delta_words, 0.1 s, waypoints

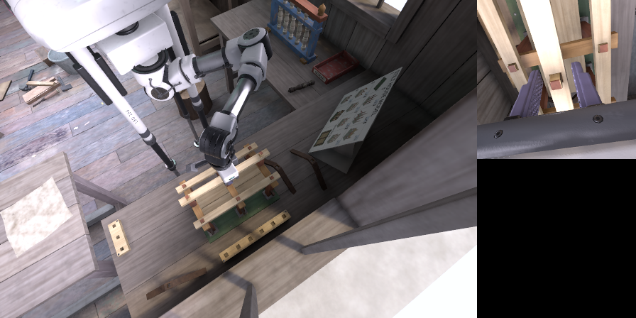R -83 673 262, 0 100 0, -52 -1 85, 38. Base. Camera 956, -6 90 43, 100 6 0

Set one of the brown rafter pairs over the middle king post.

R right 1 up 25 away 1 tipaway 0 open 4 B500500500
